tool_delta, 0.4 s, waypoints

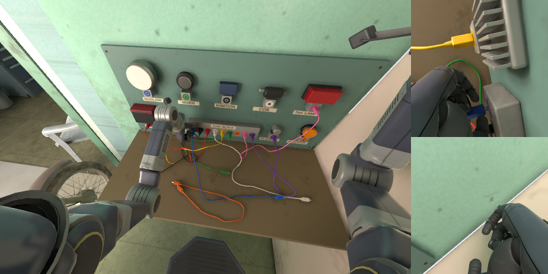R 455 88 370, 66 57 49, 22 -77 60, 25, tips 17 20 106, 16 75 107, 6 44 74, -10 40 66, -21 39 59. L -57 560 515, 76 52 40, 58 -82 -2, 12, tips 17 -28 106, 17 -66 108, 6 -44 74, -10 -41 65, -21 -39 59. Base. Camera 655, 0 76 65, 100 0 0

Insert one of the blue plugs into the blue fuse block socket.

R500500500500500500501t500499500i500501500m500500501r500500499l500500499 L498501500496499506501t500501500i500500500m500500500r500501500l500500500 B500500500
